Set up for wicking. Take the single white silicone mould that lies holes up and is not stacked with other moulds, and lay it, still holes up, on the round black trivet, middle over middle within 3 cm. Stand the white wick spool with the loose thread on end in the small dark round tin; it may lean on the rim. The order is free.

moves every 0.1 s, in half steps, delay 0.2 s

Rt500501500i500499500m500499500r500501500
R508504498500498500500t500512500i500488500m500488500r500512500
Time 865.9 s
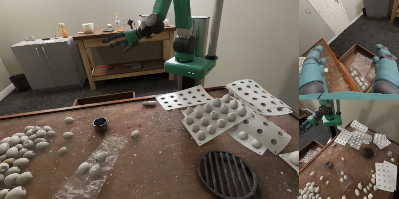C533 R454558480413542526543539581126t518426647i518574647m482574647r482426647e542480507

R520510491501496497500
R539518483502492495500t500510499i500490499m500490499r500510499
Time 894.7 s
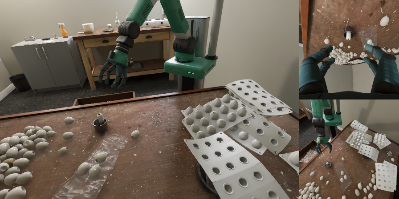C533 R454583410460580455575500434079t518452647i518548647m482548647r482452647e522492487

done
